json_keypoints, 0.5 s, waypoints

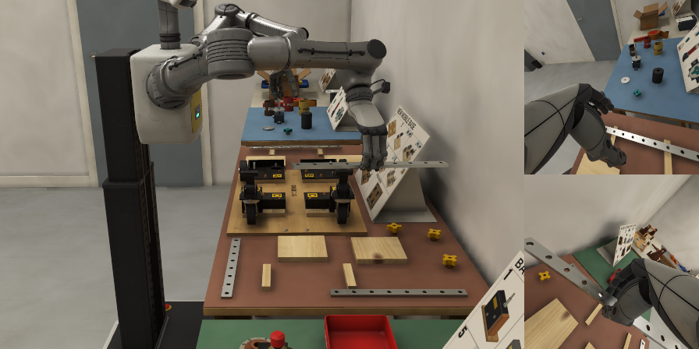R 609 -491 1090, -5 1 -100, 24 -97 -2, 20, tips 16 33 134, 24 69 135, 6 69 135, -12 68 131. L 427 480 1072, 28 4 -96, 62 -77 14, 82, tips 11 -2 134, 25 -100 135, 7 -100 135, -12 -100 131. Base. Camera 392 -1780 1508, -3 94 -33, 100 3 -2
{"right": {"points": [614.2, -492.7, 1210.4, 603.7, -472.0, 1091.0, 613.4, -510.4, 1090.0], "thumb": [15.7, 33.0, 134.0], "index": [24.5, 68.9, 135.2], "middle": [5.9, 68.8, 134.8], "ring": [-11.7, 67.8, 131.3]}, "left": {"points": [394.1, 475.0, 1187.4, 458.7, 440.7, 1079.5, 396.2, 519.3, 1064.8], "thumb": [10.6, -1.9, 134.1], "index": [25.0, -99.6, 135.4], "middle": [6.6, -99.6, 135.4], "ring": [-11.5, -99.9, 131.1]}, "base": [0.0, 0.0, 0.000]}

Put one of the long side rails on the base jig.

{"right": {"points": [599.7, -290.2, 1214.8, 586.8, -280.3, 1095.2, 604.7, -297.8, 1094.5], "thumb": [14.7, 56.9, 125.0], "index": [22.8, 55.7, 131.2], "middle": [6.9, 62.8, 132.8], "ring": [-11.3, 63.0, 129.5]}, "left": {"points": [394.1, 475.9, 1187.1, 458.8, 441.4, 1079.4, 396.1, 520.1, 1064.6], "thumb": [10.7, -2.3, 134.1], "index": [25.0, -99.4, 135.4], "middle": [6.5, -100.1, 135.4], "ring": [-11.5, -99.8, 131.0]}, "base": [0.0, -0.1, 0.000]}
